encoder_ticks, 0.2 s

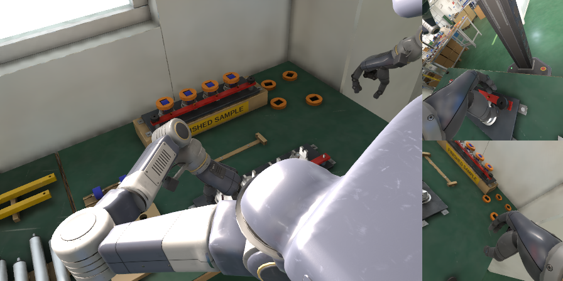R joints 96 71 -77 105 81 -71 -9, 424 -400 153, -1 1 -100, 97 24 -1, 40, tips 14 19 124, 23 74 126, 7 74 126, -10 40 66, -21 39 60. L joints 47 77 -98 91 114 -84 -95, 370 143 59, 0 0 -100, 72 70 0, 38, tips 11 -18 125, 24 -71 125, 6 -71 125, -10 -40 66, -22 -39 59. Torso joints 598. Base. Camera -83 385 760, 66 -33 -68, -51 -86 -8
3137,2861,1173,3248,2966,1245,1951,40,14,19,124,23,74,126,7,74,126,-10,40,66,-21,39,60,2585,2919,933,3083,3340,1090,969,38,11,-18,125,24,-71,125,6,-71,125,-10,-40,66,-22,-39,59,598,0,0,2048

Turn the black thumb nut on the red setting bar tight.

3139,2860,1173,3251,2966,1245,1951,39,14,19,124,23,74,126,7,75,125,-10,40,66,-22,40,59,2599,2916,922,3121,3334,1107,988,29,14,-28,124,24,-70,125,6,-71,125,-10,-40,66,-21,-39,59,599,0,0,2048
